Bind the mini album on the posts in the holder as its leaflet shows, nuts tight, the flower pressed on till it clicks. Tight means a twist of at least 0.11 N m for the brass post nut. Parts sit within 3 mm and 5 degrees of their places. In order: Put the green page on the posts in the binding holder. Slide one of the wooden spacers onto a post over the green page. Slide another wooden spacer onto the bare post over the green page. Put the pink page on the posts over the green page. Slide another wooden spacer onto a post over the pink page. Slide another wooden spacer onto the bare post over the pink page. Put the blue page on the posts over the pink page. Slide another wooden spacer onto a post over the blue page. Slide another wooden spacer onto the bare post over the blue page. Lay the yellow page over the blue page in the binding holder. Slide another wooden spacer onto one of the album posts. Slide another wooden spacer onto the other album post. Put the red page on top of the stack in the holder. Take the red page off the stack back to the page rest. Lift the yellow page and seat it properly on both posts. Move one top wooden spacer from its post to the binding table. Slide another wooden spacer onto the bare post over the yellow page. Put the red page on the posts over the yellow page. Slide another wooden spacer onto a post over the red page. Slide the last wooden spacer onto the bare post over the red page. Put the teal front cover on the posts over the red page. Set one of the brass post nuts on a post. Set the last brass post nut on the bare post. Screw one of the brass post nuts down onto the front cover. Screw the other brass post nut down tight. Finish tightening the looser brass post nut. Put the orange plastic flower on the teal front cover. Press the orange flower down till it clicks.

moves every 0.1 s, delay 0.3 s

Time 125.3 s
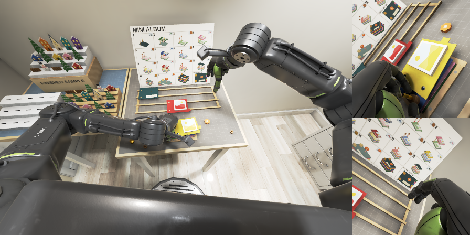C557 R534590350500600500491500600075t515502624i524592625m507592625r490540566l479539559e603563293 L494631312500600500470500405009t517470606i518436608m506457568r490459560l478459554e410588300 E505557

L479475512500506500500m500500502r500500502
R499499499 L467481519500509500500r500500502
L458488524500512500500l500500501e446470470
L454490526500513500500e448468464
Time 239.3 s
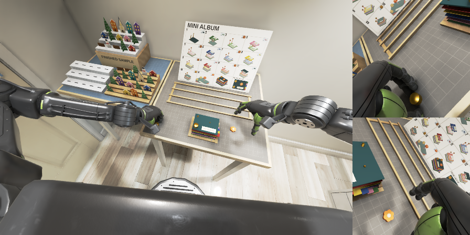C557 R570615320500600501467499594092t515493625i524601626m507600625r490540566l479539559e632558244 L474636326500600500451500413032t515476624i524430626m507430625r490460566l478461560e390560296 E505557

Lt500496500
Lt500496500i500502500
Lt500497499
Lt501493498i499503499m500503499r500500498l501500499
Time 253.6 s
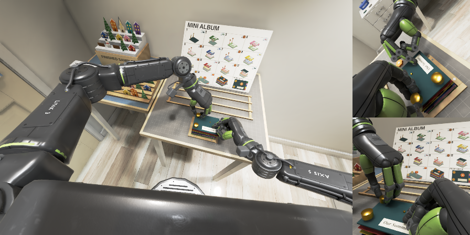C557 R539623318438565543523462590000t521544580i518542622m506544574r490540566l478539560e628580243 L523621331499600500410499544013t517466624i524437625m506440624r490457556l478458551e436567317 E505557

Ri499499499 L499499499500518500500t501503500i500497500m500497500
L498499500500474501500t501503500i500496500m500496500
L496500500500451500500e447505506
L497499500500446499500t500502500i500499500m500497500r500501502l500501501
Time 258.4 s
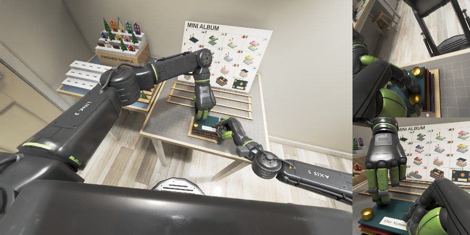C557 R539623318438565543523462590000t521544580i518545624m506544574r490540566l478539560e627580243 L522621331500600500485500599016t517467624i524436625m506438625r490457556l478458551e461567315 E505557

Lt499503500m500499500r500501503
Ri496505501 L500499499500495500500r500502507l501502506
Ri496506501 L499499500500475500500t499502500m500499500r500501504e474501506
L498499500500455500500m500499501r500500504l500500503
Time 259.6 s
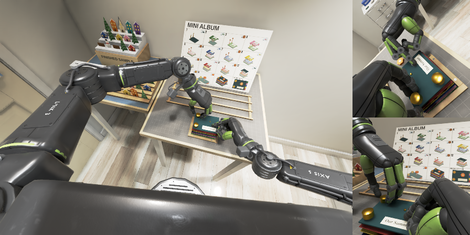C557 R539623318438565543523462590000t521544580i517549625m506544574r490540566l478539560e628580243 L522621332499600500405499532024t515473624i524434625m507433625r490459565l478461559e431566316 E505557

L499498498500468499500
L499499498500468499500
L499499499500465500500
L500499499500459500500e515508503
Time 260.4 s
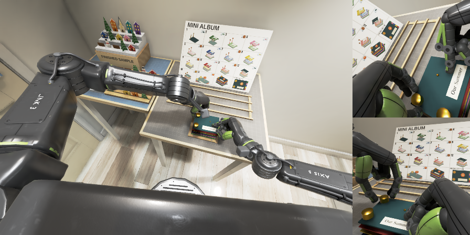C557 R539623318438565543523462590000t521544580i517549625m506544574r490540566l478539560e628580243 L522621331499600499422499438024t515473624i524434625m507433625r490460566l478461559e428558317 E505557

Ri497501500 L499500499500445501500t500496501i500504501m500506500e550513496
Ri497500500 L499501498499445501500e550507494
L499499498500453501500t500498500i500505500e542503493
Ri498500500 L499499499500491501500t501497499i499501499m500500499r500500499
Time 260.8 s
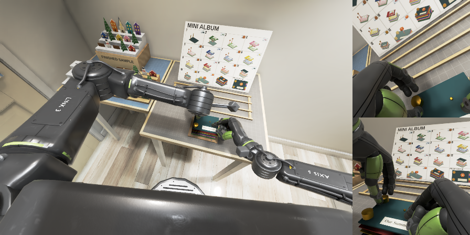C557 R539623318438565543523462590000t521544580i517551625m506544574r490540566l478539560e628580243 L522621331501600500488500401024t515473624i524434625m507433625r490460566l478461559e445565318 E505557

Ri498499499 L498500500500532501500t500496500i500501500m500501500r499500500e478486506
L497500501500551500500t500498500i500501500
L498499500500555500500t500493498i500503499m500503499r500500499l501500499
L498499500500555501500t500496499i500501500m499500500r501500500l501500500
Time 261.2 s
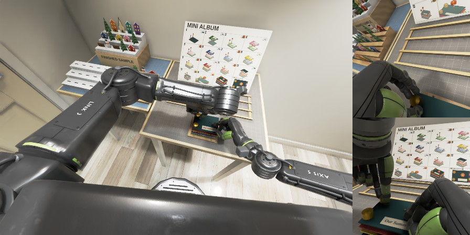C557 R538623318438565543523462590000t521544580i517550625m506544574r490540566l478539560e627580243 L522621331500600500550500413017t515470625i524438625m507438625r490460566l478461559e458566316 E505557

Ri498498500 L499499501500555500500t499496499m500499500
L499499501500552500500t499496499r500500501
Ri498497499 L498499501500549500500
L499499501500544499500t499495499e480486497
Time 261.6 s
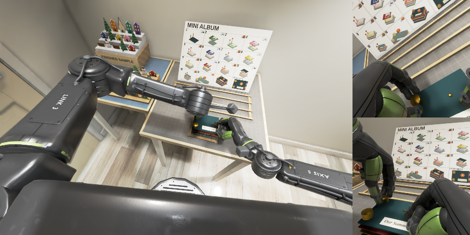C557 R539623318438565544523462590000t521544580i517550625m506544574r490540566l478539560e628580243 L522621331499600500473500404015t516469625i524439625m506440625r490460565l479461559e439560318 E505557

Ri499497499 L500499501500537499500t499496499
L500498501500532499500t499496499i499503499
L499498502500531499500m500501500
L499499502500531499500t499495499i499503499
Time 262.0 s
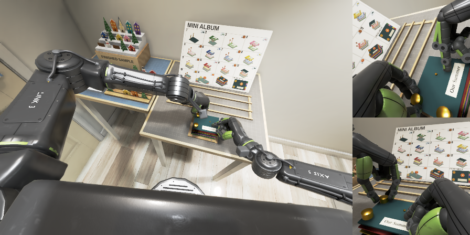C557 R539623318438565544523462590000t521544580i517549625m506544574r490540566l478539560e628580243 L522621331499600500415499447016t515468624i524437626m507439625r490460566l479461559e427555316 E505557

Ri499497499 L500499501500531500500i499504499e505526500
L500499500499531500500i499505498e510538499
L500499499499536500500e518543497
L499500499500544500500i500506498
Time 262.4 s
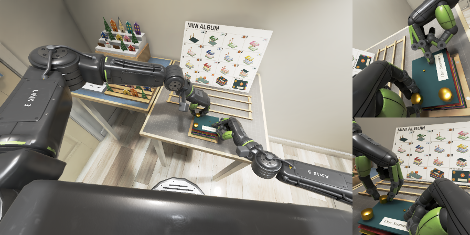C557 R539623318438565543523462590000t521544580i517549625m506544574r490540566l478539560e628580243 L522621331499600501400499493015t514468624i524437626m507439625r490460566l479461559e426554316 E505557

L499500499500550500500i500507498
L499499499500553500500
L499500498500555500500t501504500i499501499m500493500
L498499498500555500500t502505500i499500499m500492500
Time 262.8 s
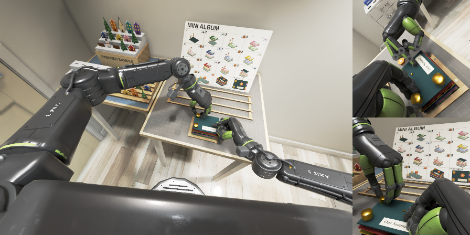C557 R539623318438565544523462590000t521544580i517548625m506544574r490540566l478539560e628580243 L523621331500600500412500548014t514467624i524437626m507439625r490460566l479461559e434570316 E505557

L498499499500530501500t502506500i499499499m500494500e534488496
L499499500501485501500i499499499m500499500
L497499501501455501500t500502500i500497500
L496499501500446500500m500501500e442506503
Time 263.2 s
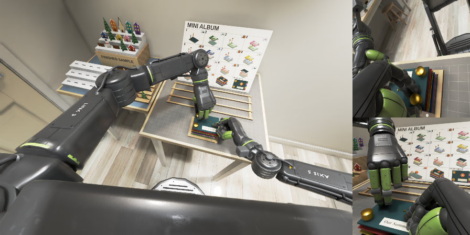C557 R539623318438565544523462590000t521544580i517548625m506544574r490540566l478539560e627580243 L523621331501600500475501597020t514470624i524437625m507434625r490460566l479461559e458569315 E505557

L498499500500446499500i500498501e445501500
L500498499500449499500i500499501
L500498499500453499500
L499498499501459499500
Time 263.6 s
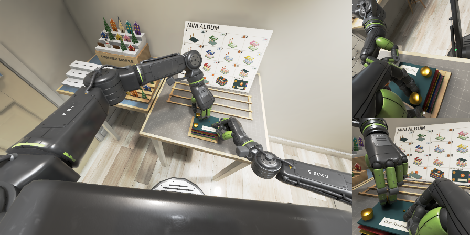C557 R539623318438565544523462590000t521544580i517548624m506544574r490540566l478539560e628580243 L522621331499600500434499575025t515473624i523434625m507433625r490460566l479461559e444569317 E505557

L498498499501464499500e479485498
L499498499500466499500e487479500
L499498499500466499500
L499499498500466499500
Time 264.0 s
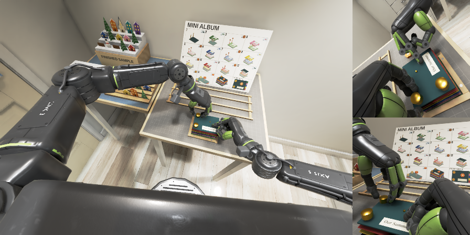C557 R539623318438565544523462590000t521544580i517548624m506544574r490540566l478539560e628580243 L522621332499600500401499513026t515473624i523433626m507433625r490460566l479461559e427566315 E505557

L499499498500465499500
L499499499500461500500
L500498499500456500500e520510503
L500499499500451499500
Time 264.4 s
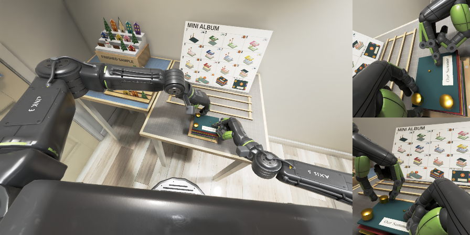C557 R539623318438565543523462590000t521544580i517548624m506544574r490540566l478539560e628580243 L522621331499600500407499463026t515473624i523433626m507433625r490460566l479461559e424560315 E505557

L500499499500447500500e541512503
L499500498500446500500
Ri499499499 L499499499500445501500e551512498
L499500498499445501500t500495500i500506500m500505500e552504496
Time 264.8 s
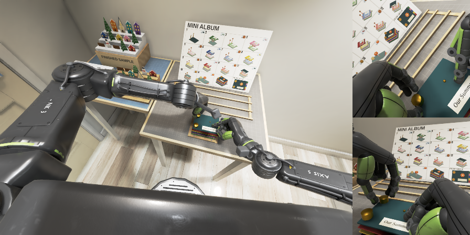C557 R539623318438565543523462590000t521544580i517548624m506544574r490540566l478539560e628580243 L522621331500600500450500414026t515473624i523433626m507433625r490460566l479461559e432565316 E505557

L499500498499445501500t500498500e550502493
L499499498500470501500t500499500i500503500m500503500e528493497
L499499499500514501500t501496499i500500499m500500499r500500499
Ri498501500 L498499500500544501500t501490497i500504498m500504498r500500497l500500497
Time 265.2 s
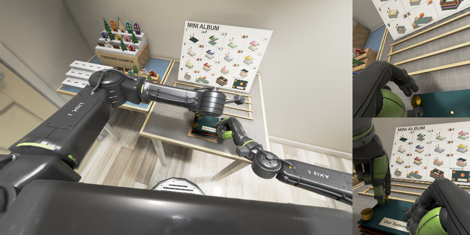C557 R539623318438565543523462590000t521544580i517547624m506544574r490540566l478539560e628580243 L522621331501600500530499404024t515472624i524434626m507434626r490460566l479461559e452569316 E505557

L497499500500554500500t501487497i499505498m499505498e456481507
L498499500500555500500r500500497
L498499501500555500500r500500497l501500498
Ri498501500 L498499502500554500500i500504499r500500497l501499498e457489497
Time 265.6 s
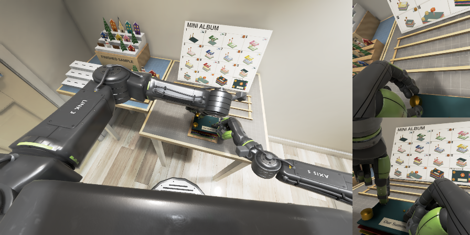C557 R539623318438565543523462590000t521544580i517546624m506544574r490540566l478539560e627580243 L522621331500600500534500406019t515471624i523438625m507437625r490460566l479461559e451565317 E505557

L498499502500551500500t499491497r500500497l501499498
Ri498502501 L498499502500547500500r500500497l500500498
Re500501500 L499499502500539499500i499505499l500500498e487485498
L499499502500533499500t498492498r500499497l500500498
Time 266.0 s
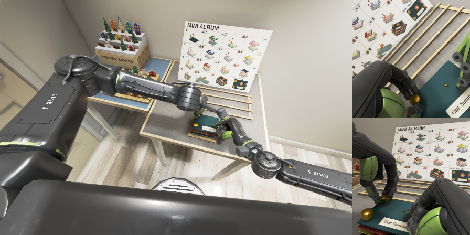C557 R539623318438565543523462590000t521544580i517547624m506544574r490540566l478539560e628580243 L522621331499600499445499417014t517468624i523439625m506440624r490460561l479460555e432559317 E505557

L499499502500531499500
Ri499499500 L499499503500531499500t498491498i499506498l500499498
L499499503500531499500e503521500
L500499502500531500500m501503499r499499499e506534499
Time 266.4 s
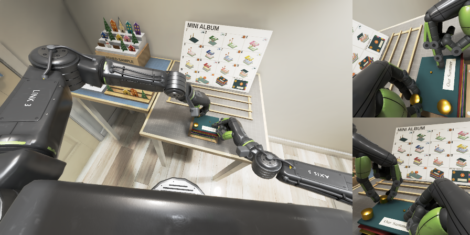C557 R539623318438565543523462590000t521544580i517548625m506544574r490540566l478539560e628580243 L522621331499600500407499464013t517468624i524439625m506440624r490460558l479460553e426553317 E505557

L500500502500534500500e513540498
L500500502500541499500e525539498
L499500501500548499500t498491497i499507498r500498499
L499500500500552500500
